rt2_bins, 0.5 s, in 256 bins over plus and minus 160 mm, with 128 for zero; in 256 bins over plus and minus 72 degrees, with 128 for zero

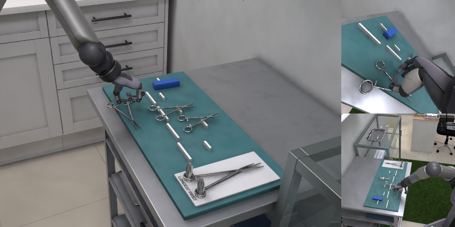R 440 -309 39, -1 1 -100, 78 -62 -1, 6, tips 14 26 90, 15 53 91, 5 36 62, -9 34 55. Base. Camera -311 -966 664, 69 47 -55, 58 -81 3

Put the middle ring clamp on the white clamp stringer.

0 129 127 117 128 127 128 234 128 128 128 128 128 128 128 128 128 128 128 128 128 128 128
